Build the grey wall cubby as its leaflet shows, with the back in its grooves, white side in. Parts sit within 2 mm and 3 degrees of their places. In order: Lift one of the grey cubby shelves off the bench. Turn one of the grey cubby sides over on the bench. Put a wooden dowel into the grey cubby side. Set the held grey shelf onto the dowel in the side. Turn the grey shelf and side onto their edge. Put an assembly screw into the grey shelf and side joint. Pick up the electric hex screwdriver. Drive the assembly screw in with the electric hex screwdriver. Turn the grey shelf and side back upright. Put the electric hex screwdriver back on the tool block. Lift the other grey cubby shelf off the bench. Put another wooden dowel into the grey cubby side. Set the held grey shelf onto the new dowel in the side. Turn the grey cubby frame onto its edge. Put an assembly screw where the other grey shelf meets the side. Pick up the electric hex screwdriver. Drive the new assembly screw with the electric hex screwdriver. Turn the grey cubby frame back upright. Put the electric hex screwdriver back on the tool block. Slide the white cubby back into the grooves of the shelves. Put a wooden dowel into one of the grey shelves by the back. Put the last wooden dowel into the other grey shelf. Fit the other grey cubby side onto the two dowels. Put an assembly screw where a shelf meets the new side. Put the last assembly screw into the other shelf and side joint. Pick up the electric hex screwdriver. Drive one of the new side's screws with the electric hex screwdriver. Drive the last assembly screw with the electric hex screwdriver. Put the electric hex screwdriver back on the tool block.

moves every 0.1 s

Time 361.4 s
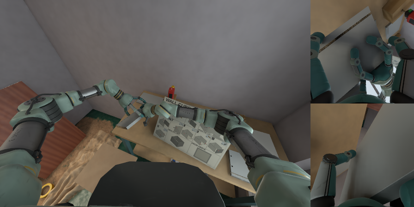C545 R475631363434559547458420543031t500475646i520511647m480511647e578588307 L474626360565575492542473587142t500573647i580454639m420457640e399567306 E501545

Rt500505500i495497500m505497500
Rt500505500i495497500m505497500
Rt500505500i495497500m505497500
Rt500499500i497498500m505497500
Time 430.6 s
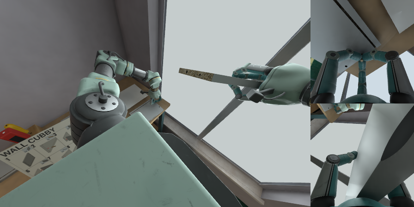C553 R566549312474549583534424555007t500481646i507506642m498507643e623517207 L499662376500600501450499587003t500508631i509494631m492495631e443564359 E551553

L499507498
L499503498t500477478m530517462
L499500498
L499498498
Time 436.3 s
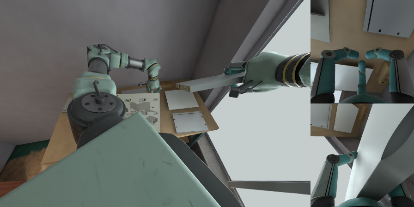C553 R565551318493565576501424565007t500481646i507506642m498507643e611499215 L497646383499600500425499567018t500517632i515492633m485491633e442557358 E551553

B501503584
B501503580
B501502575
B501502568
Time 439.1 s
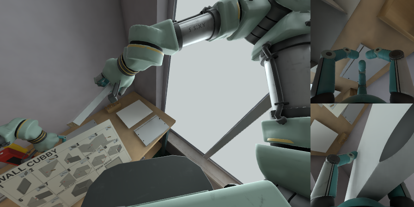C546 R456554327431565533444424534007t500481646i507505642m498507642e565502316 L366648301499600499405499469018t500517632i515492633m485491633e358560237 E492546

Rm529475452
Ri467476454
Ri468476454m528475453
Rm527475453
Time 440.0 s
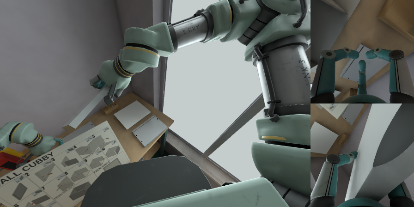C546 R452555325430565530445424536007t500481646i507506641m498507641e562503318 L364649297499600499406499467018t500517632i515492633m485491633e358560233 E490546

R487521484478511511500m532474455
R485524481473513514500i463476455m532474454
R485522480470514515500m533474454
R487519480468514516500i462476455
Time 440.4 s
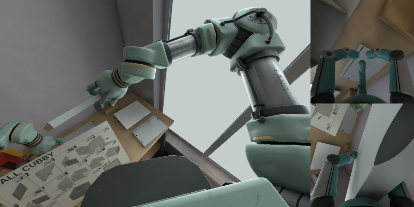C546 R448562320425562523460430559007t500481646i507506641m498507642e559515324 L364649297499600499406499467018t500517632i515492633m485491633e358560233 E490546

R490514481466515516500
R492510482465515517500
R495506485464516517500m534474453
R497502488463516516500i461475454
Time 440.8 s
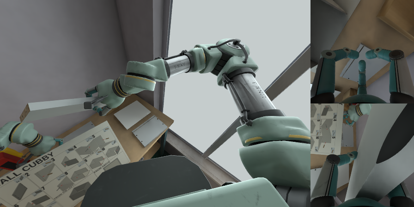C546 R444566315419557516479447582007t500481646i507506641m498507642e559532329 L364649297499600499406499467018t500517632i515492633m485491633e358560233 E490546

R499498492462516516500m535474453
R502495496462516516500
R505494501462517516500
R508492505462517516500m535474452
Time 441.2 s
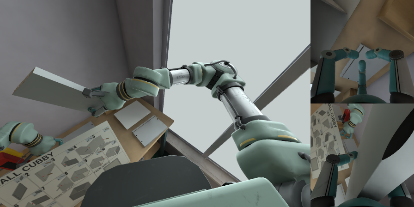C546 R443566313412546509503486599007t500481646i507506642m498507642e561548330 L364649297499600499406499467018t500517632i515492633m485491633e358560233 E490546

R510491510462517516500
R512491514462516516500
R513492518463516516500
R515494521463516516500
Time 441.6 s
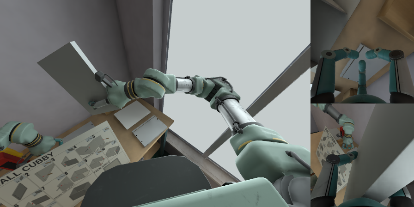C546 R446563317407535509519527594007t500481646i506506642m497507643e565564328 L364649297499600499406499467018t500517632i515492633m485491633e358560233 E490546

R517495524464516517500
R518497527464516517500
R519499529465516517500
R521502531466516516500
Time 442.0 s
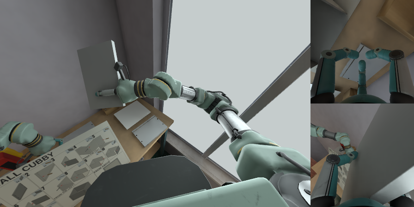C546 R451562325404523514526564573007t500481646i505506642m496506643e570580323 L364649297499600499406499467018t500517632i515492633m485491633e358560233 E490546

R522504532467515517500i463475453m537475451
R523507533467515517500m537475450
R523510533468515518500
R524513533468514518500
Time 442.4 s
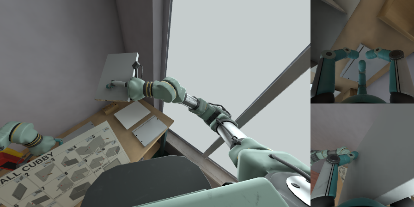C546 R457564335403513523521588542007t500481646i504507642m495506643e572595316 L364649297499600499406499467018t500517632i515492633m485491633e358560233 E490546

R525515533469514518500
R526518533469514518500
R527520532469513518500
R527523531469513519500
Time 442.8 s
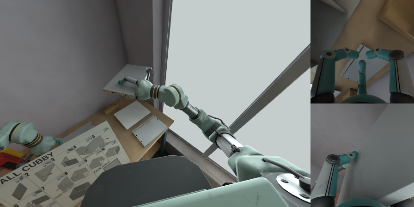C546 R464569346406504534507599508007t500481646i503507642m495506644e573608306 L364649297499600499406499467018t500517632i515492633m485491633e358560233 E490546

R528525530470513519500
R529527528470513520500
R530529527471512520500
R530531524471512521500e491530462
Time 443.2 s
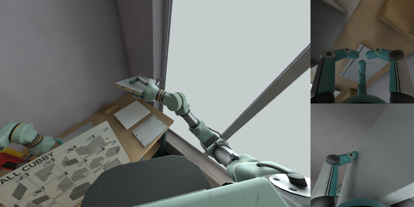C546 R472577356411498546485596476007t500481646i503507642m495506644e570620294 L364649297499600499406499467018t500517632i515492633m485491633e358560233 E490546

R531533522471511521500e490527462
R532534519471511521500
R533535517471510521500
R533536514471510522500
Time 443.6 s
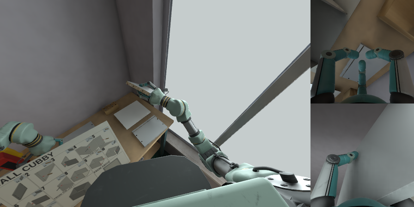C546 R480586362417494555464581454007t500481646i503507642m495506644e567628282 L364649297499600499406499467018t500517632i515492633m485491633e358560233 E490546

R534537511471510522500
R534537507472509522500
R535537504472509522500
R536536500472508522500
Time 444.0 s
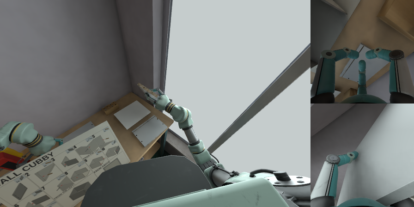C546 R492599366425495566441550437007t500481646i503507642m495506643e563634270 L364649297499600499406499467018t500517632i515492633m485491633e358560233 E490546

R536535497472507522500
R536534493472506522500
R533530492475505520500
R527524491480504516500
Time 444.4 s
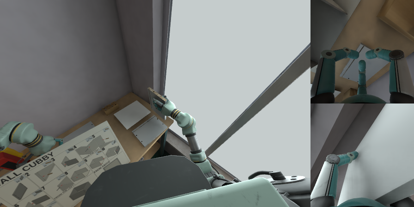C546 R502610365430498572429515431007t500481646i504507642m495506643e561637260 L364649298499600499406499467018t500517632i515492633m485491633e358560234 E490546

R519515493486503511500
R511508495
hold
hold
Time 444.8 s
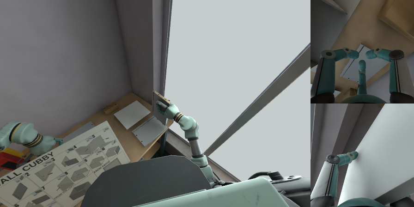C546 R507615364432500574426500432007t500481646i504507642m495506643e560638255 L364649298499600499406499467018t500517632i515492633m485491633e358561234 E490546

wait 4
R501498500
hold
R502498501
hold
hold
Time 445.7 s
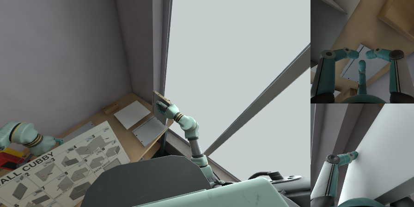C546 R507615364432500574426500432007t500481646i504507642m495506643e560638256 L364649298499600499406499467018t500517632i515492633m485491633e358560234 E490546

hold
R501498499
hold
R501500498501499499500
R501503498501499498500
R501506498502498497500
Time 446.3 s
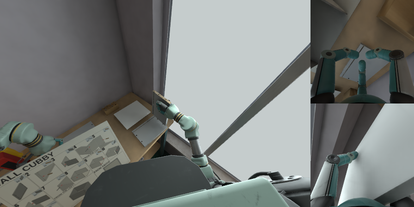C546 R507615364432500573427500432007t500481646i504507642m495506643e561638256 L364649298499600499406499467018t500517632i515492633m485491633e358560234 E490546

R501507498502498496500
R501505499
hold
hold
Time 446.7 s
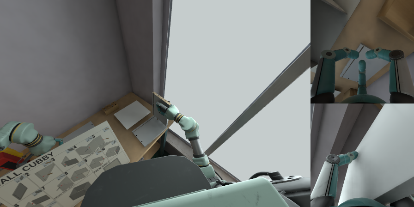C546 R507618364431502572428504431007t500481646i504507642m495506643e563638256 L364649298499600499406499467018t500517632i515492633m485491633e358560234 E490546

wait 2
R501499498
R502501498
R502502498
R501504499
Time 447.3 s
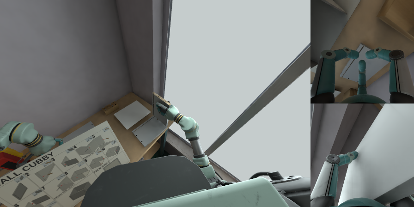C546 R507618364431502572428504431007t500481646i504507642m495506643e563638255 L364649298499600499406499467018t500517632i515492633m485491633e358560234 E490546

R501504499
R501505499
hold
R501502499
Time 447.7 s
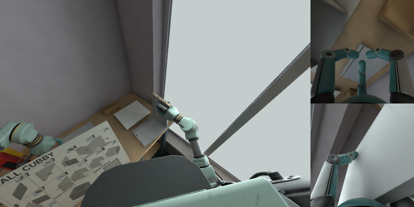C546 R507620364431501572428504431007t500481646i504507642m495506643e563638255 L364649298499600499406499467018t500517632i515492633m485491633e358561234 E490546

hold
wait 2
R501503499
R501506499
R501511499
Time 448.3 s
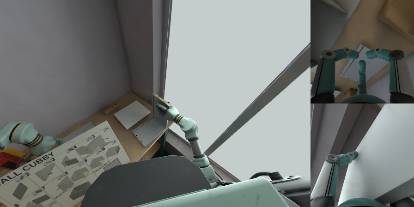C546 R507620364431501572428504431007t500481646i504507642m495506643e563638255 L364649298499600499406499467018t500517632i515492633m485491633e358561234 E490546

R501515499
R501517499
R501517499
R501515499
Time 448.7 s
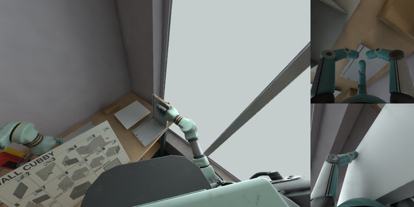C546 R507622365431500572428505431007t500481646i503507642m494506644e563638256 L364649298499600500406499467018t500517632i515492633m485491633e358561235 E490546

hold
hold
hold
L506494507502500501500t500496500i496502500m504502500
L511489514503500501500t500495500m504503500
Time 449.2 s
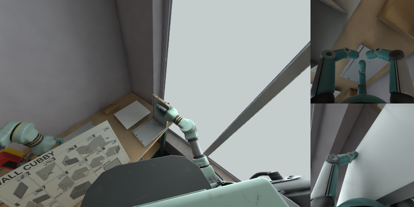C546 R507623365431500572428506431007t500481646i503506642m494506644e563638256 L364649298499600500406499467018t500517632i515492633m485491633e358561235 E490546

L522481528506500502500t500495500i496503500m505503500
L532474539509501502500t500496500i495503500m505503500
L541468550510501502500t500496500m505503500
L548465555510501502500t500496501i495503500m505503500
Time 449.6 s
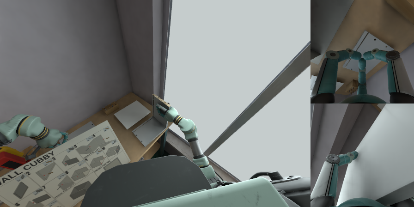C546 R507623365431500572428506431007t500481646i503506642m494506644e563638256 L371642309497600507405500467004t500511632i509495633m492495633e359561240 E490546

L552465557509500501500t500496500i495503499m505503499
L555465557508500501500t500495500
L558466555506500500500t500498499i497502498m503502498
L561466554505500500500t500497498i496502497m505503497
